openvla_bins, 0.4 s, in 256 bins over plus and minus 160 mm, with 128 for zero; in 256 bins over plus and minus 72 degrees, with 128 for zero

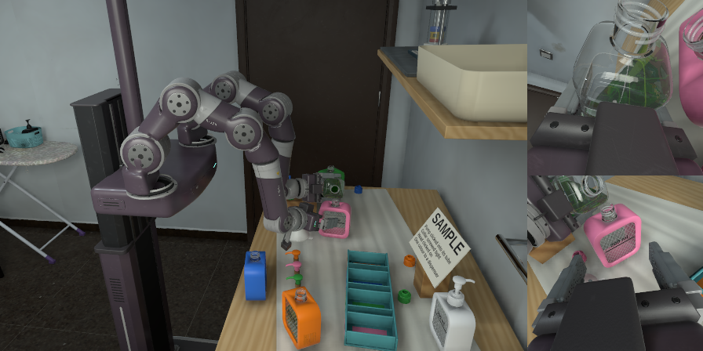R 178 132 1262, 63 4 78, 75 25 -61, 94. L 256 41 1415, 94 -2 33, 0 100 6, 72. Base. Camera 742, -3 -92 -40

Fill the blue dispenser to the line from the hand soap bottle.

128 128 128 128 128 128 255 128 128 128 128 128 128 172 128 128 128
